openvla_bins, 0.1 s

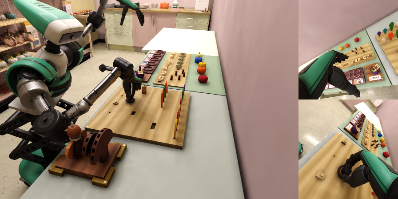R -95 -19 933, -2 86 52, 24 -50 83, 22, tips 15 29 124, 24 65 125, 7 66 125, -10 40 58, -21 41 52. L -100 -435 1083, -2 86 52, -100 -1 -2, 96, tips 15 12 123, 21 -106 124, 4 -106 125, -13 -107 122, -28 -104 102. Base. Camera 502, 2 -86 -52

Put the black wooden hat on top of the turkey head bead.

124 127 117 128 129 128 18 128 128 128 128 128 128 128 128 128 128 128 128 128 128 128 128 128 128 128 128 128 255 128 128 128 128 128 128 128 128 128 128 128 128 128 128 128 128 128 128
